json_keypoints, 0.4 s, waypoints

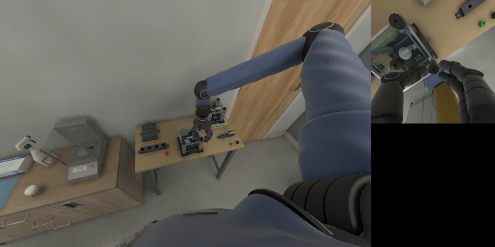R 583 -248 167, -3 -5 -100, -63 -78 6, 28, tips 0 -26 176, 15 24 178, -15 24 178. Base. Head -14 48. Camera 133 -27 856, 65 -16 -75, -25 -97 0
{"arm": {"points": [586.5, -242.4, 286.8, 597.5, -229.9, 165.5, 567.5, -267.1, 168.4], "thumb": [0.0, -26.2, 176.1], "index": [15.2, 24.2, 177.7], "middle": [-15.2, 24.2, 177.9]}, "base": [0.0, 0.0, 0.000], "head": [-0.250, 0.838]}

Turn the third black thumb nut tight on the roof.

{"arm": {"points": [579.6, -241.1, 287.1, 578.1, -224.4, 165.9, 584.8, -272.0, 168.8], "thumb": [0.0, -26.3, 176.1], "index": [15.2, 24.4, 177.7], "middle": [-15.2, 24.3, 177.8]}, "head": [-0.249, 0.838]}
